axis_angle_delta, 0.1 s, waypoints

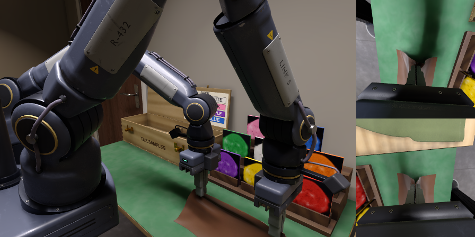R 348 -472 78, 0 0 -100, -100 0 0, 2. L 349 -272 77, 0 0 -100, 100 0 0, 2. Base. Camera -38 -610 412, 66 71 -25, 73 -68 -3

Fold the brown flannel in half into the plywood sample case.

right position: 0.0 0.0 1.7; rotation: -0.92 -0.31 -0.22 0.2; gripper: 0.5
left position: 0.0 0.1 1.7; rotation: 0.48 0.62 -0.61 0.3; gripper: 0.3
base: 0.0 0.0 0.0
